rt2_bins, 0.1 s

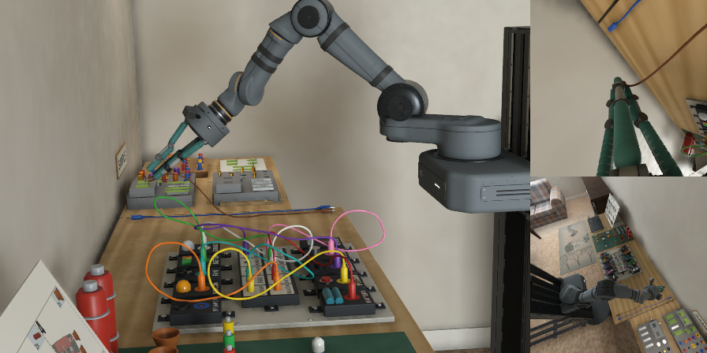R 761 -203 139, 77 8 -64, -63 -6 -77, 15. Camera 597 1640 515, -5 -98 -21, -100 6 -3

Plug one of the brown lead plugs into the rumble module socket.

0 118 136 131 126 138 134 255
